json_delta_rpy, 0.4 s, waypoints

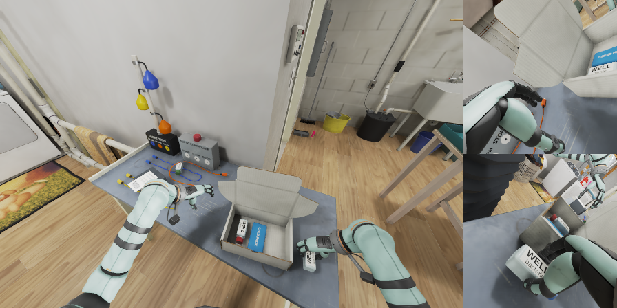R 347 -227 43, 0 0 -100, 20 98 0, 27, tips 13 20 104, 18 59 106, 4 60 105. L 465 163 129, 20 -14 -97, -69 69 -24, 68, tips 12 1 105, 18 -79 106, 4 -79 105. Base. Camera 123 10 645, 78 9 -62, 11 -99 -1

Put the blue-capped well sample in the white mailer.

{"right": {"position": {"x": 0.1, "y": -0.7, "z": 55.4}, "rotation": {"roll": 0.2, "pitch": 0.1, "yaw": 0.0}, "grip": 0.16, "thumb": {"thumb_x": 2.0, "thumb_y": 23.6, "thumb_z": -7.9}, "index": {"index_x": -0.6, "index_y": -15.9, "index_z": -4.4}, "middle": {"middle_x": -0.6, "middle_y": -7.7, "middle_z": -2.5}}, "left": {"position": {"x": 65.8, "y": -19.5, "z": -11.3}, "rotation": {"roll": -3.9, "pitch": -1.8, "yaw": 16.6}, "thumb": {"thumb_x": 0.1, "thumb_y": -0.1, "thumb_z": 0.0}, "index": {"index_x": 0.0, "index_y": -0.2, "index_z": 0.0}, "middle": {"middle_x": 0.0, "middle_y": -0.2, "middle_z": 0.0}}}
